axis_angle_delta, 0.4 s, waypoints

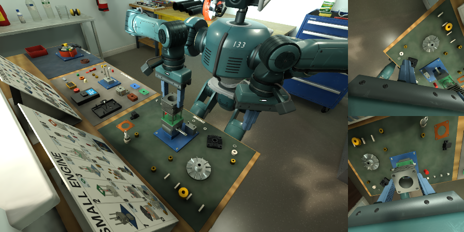R 440 6 185, -1 0 -100, -3 -100 0, 57. L 386 248 187, 0 0 -100, 59 -81 0, 0. Base. Camera 791 319 528, -56 -49 -67, -67 74 2

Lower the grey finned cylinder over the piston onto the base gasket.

right position: 0.0 0.0 -4.3; rotation: -0.28 0.94 0.22 0.3; gripper: 4.8
left position: 0.0 0.0 0.0; gripper: 0.0
